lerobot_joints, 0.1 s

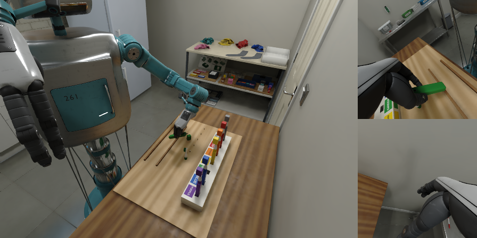R joints 105 12 -53 67 54 -107 42, 564 -101 554, 0 0 -100, 100 0 0, 96, tips 15 -12 123, 21 106 124, 4 106 125. L joints -10 47 12 113 83 -85 -48, 305 329 128, -14 -6 -99, -46 89 1, 7, tips 15 -30 124, 16 -61 126, 7 -44 66. Torso joints 443. Base. Camera 840 -67 732, -64 47 -61, 58 82 3
{"right_j1.pos": 105.4, "right_j2.pos": 11.6, "right_j3.pos": -53.0, "right_j4.pos": 66.7, "right_j5.pos": 54.4, "right_j6.pos": -106.7, "right_j7.pos": 41.8, "right_grip.pos": 100, "right_thumb_x.pos": 15.0, "right_thumb_y.pos": -12.0, "right_thumb_z.pos": 123.1, "right_index_x.pos": 21.2, "right_index_y.pos": 105.6, "right_index_z.pos": 124.3, "right_middle_x.pos": 4.0, "right_middle_y.pos": 106.3, "right_middle_z.pos": 125.3, "left_j1.pos": -9.6, "left_j2.pos": 47.2, "left_j3.pos": 11.5, "left_j4.pos": 113.0, "left_j5.pos": 83.2, "left_j6.pos": -84.7, "left_j7.pos": -48.3, "left_grip.pos": 7, "left_thumb_x.pos": 15.3, "left_thumb_y.pos": -30.3, "left_thumb_z.pos": 123.9, "left_index_x.pos": 16.4, "left_index_y.pos": -60.5, "left_index_z.pos": 125.6, "left_middle_x.pos": 6.8, "left_middle_y.pos": -43.5, "left_middle_z.pos": 66.3, "t1.pos": 443.0, "forward.pos": 0.0, "left.pos": 0.0, "turn_left.pos": 0.0}

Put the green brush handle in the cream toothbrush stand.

{"right_j1.pos": 105.4, "right_j2.pos": 11.7, "right_j3.pos": -53.0, "right_j4.pos": 66.7, "right_j5.pos": 54.4, "right_j6.pos": -106.7, "right_j7.pos": 41.8, "right_grip.pos": 100, "right_thumb_x.pos": 15.0, "right_thumb_y.pos": -12.0, "right_thumb_z.pos": 123.1, "right_index_x.pos": 21.2, "right_index_y.pos": 105.6, "right_index_z.pos": 124.3, "right_middle_x.pos": 4.0, "right_middle_y.pos": 106.3, "right_middle_z.pos": 125.3, "left_j1.pos": -5.9, "left_j2.pos": 47.1, "left_j3.pos": 9.7, "left_j4.pos": 115.7, "left_j5.pos": 77.4, "left_j6.pos": -80.7, "left_j7.pos": -48.5, "left_grip.pos": 0, "left_thumb_x.pos": 17.2, "left_thumb_y.pos": -47.4, "left_thumb_z.pos": 118.4, "left_index_x.pos": 18.7, "left_index_y.pos": -43.3, "left_index_z.pos": 119.5, "left_middle_x.pos": 6.8, "left_middle_y.pos": -43.5, "left_middle_z.pos": 63.3, "t1.pos": 443.0, "forward.pos": 0.1, "left.pos": 0.1, "turn_left.pos": 0.0}
